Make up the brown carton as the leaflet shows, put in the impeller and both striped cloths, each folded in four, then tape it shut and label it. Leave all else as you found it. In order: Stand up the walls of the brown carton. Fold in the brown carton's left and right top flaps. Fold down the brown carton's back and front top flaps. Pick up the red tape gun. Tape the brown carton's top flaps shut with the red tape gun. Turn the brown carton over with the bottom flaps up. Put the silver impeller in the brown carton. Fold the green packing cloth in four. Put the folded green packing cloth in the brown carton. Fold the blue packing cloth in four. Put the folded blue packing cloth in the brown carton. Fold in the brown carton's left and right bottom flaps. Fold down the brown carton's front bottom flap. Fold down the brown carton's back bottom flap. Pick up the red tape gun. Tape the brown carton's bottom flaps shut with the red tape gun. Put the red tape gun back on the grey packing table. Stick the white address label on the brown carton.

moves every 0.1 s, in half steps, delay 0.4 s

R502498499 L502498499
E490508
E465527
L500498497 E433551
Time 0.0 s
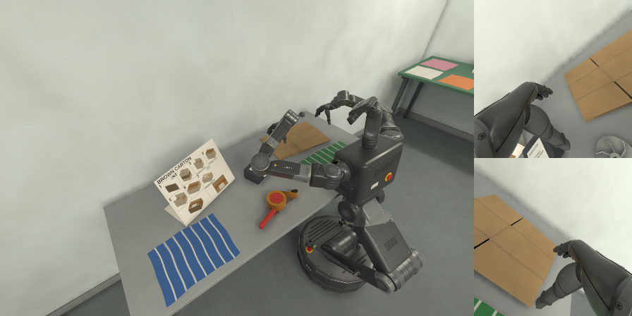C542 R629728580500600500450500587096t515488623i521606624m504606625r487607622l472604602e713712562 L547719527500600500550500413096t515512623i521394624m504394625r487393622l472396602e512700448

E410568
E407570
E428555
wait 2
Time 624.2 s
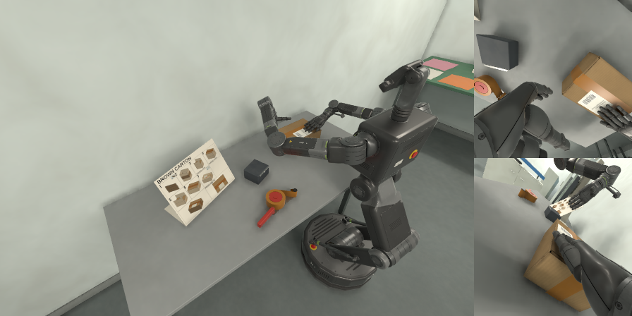C542 R622758581471594483419467451030t555604574i527644597m505654601r482645597l459625583e704709548 L558713543589544513540412524096t515512623i521395624m504394625r487394622l472396602e536682465

Ri501499499m499501497
Ri501500498m499499500
R500500496i501500498r500498502
R500492496i501501497m500498504
R499484497i501501497
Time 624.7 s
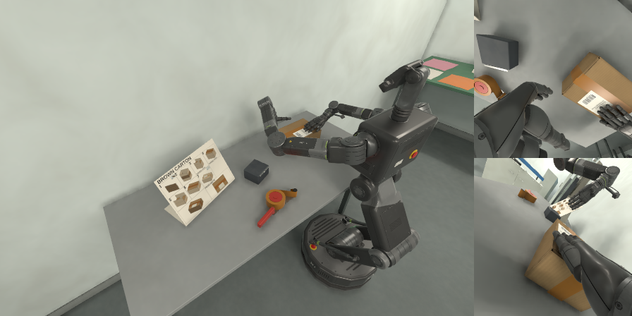C542 R622759581470594483419465452031t555604574i527645595m505656597r482647595l459625583e703710547 L558713543589544513540412524096t515512623i521395624m504394625r487394622l472396602e536682465

R499480497i501502495m501497505r501496504
R499476497i500502496m501497504r501496504
R504472497i500501498m500499502r500499501
R518464501501504498500i500500499r500502498
R533456503500508500500i500501499m500501500
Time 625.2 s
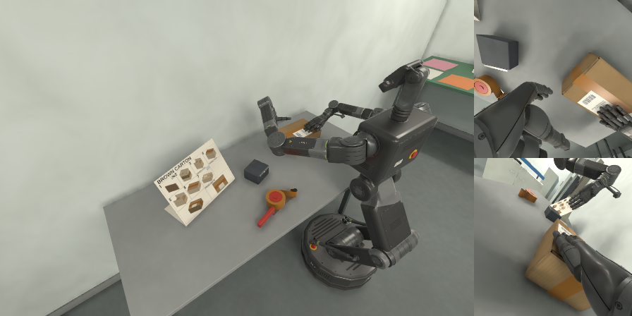C542 R622758581472594483419467452031t555604574i527645595m504655599r482646596l459625583e704710548 L558713543589544513540412524096t515512623i521395624m504394625r487394622l472396602e536682465

R544452504500510500500e556484502
R548452504500510500500e559482501
R562460500500514500500e573486493
R580472497499520502500e591492480
R591480494499522502500
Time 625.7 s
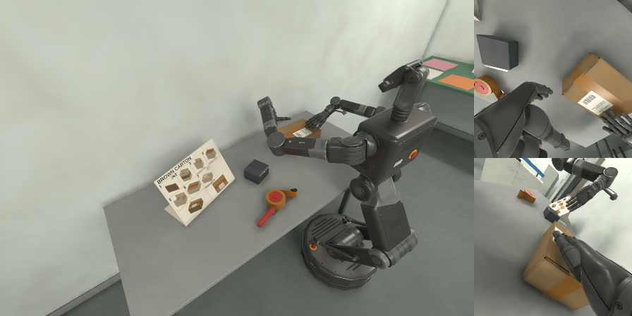C542 R624751581473595485417469453029t555604574i527644597m504653602r483645598l459625583e709708548 L558713543589544513540412524096t515512623i521395624m504394625r487394622l472396602e536682465

R592482495500522500500
R590482495498522499500
R588482494498522499500
R586482493500522500500
R586480493500522500500
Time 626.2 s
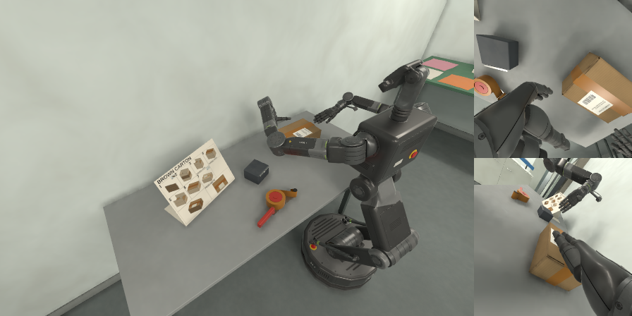C542 R641742582471595489412469465031t555604574i527646594m504654602r483645597l459625583e729704545 L558713543589544513540412524096t515512623i521395624m504394625r487394622l472396602e536682465

R586480493500522500500
R586480493500522500500
R585482495500522500500e569428459
R581482495500520500500e560420463
R550488496500514500500e535444478
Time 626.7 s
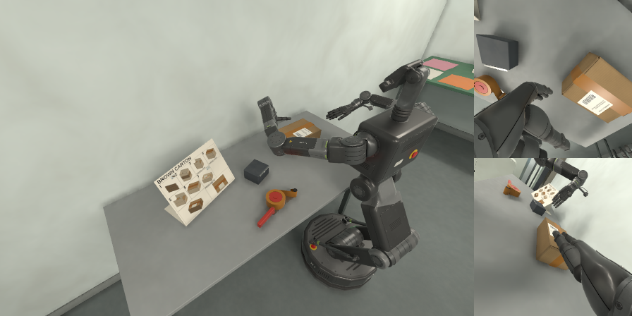C542 R662738581469595495407469482031t555604574i527646594m504654602r483645597l459625583e751697535 L558713543589544513540412524096t515512623i521395624m504394625r487394622l472396602e536682465

R519494495e514474492
R501498498
hold
hold
hold
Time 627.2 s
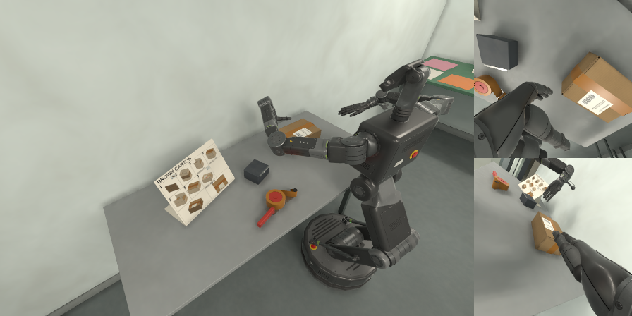C542 R681734581469595500405469498031t555604574i527646594m504654602r483645597l459625583e767681526 L559713543589544513540412524096t515512623i521395624m504394625r487394622l472396602e536682465

hold
hold
hold
hold
hold
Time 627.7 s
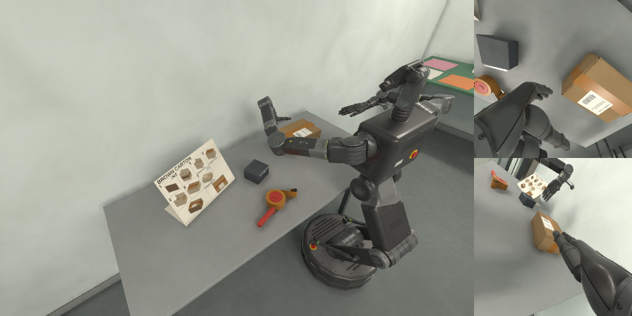C542 R681734581469595500405469499031t555604574i527646594m504654602r483645597l459625583e767681526 L558713543589544513540412524096t515512623i521395624m504394625r487394622l472396602e536682465

hold
hold
hold
hold
hold
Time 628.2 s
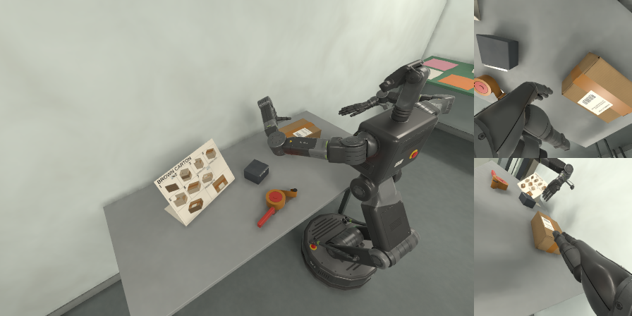C542 R681734581469595500405469499031t555604574i527646594m504654602r483645597l459625583e767681526 L558713543589544513540412524096t515512623i521395624m504394625r487394622l472396602e536682465

done
